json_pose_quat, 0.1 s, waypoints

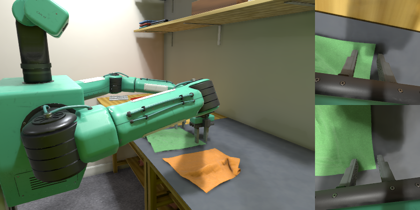R 711 65 20, -1 0 -100, 100 -7 -1, 39. L 727 272 21, -1 0 -100, 100 -6 -1, 39. Base. Camera 60 -707 443, 46 85 -25, 88 -47 0
{"right": {"position": [0.711, 0.065, 0.020], "rotation": [0.001, -0.730, -0.683, 0.004], "gripper": 0.039}, "left": {"position": [0.727, 0.272, 0.021], "rotation": [0.003, -0.729, -0.685, 0.004], "gripper": 0.039}, "base": [0.000, 0.000, 0.000]}

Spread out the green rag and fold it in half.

{"right": {"position": [0.709, 0.065, 0.010], "rotation": [0.001, -0.730, -0.683, 0.005], "gripper": 0.033}, "left": {"position": [0.724, 0.271, 0.011], "rotation": [0.006, -0.729, -0.685, 0.007], "gripper": 0.033}}
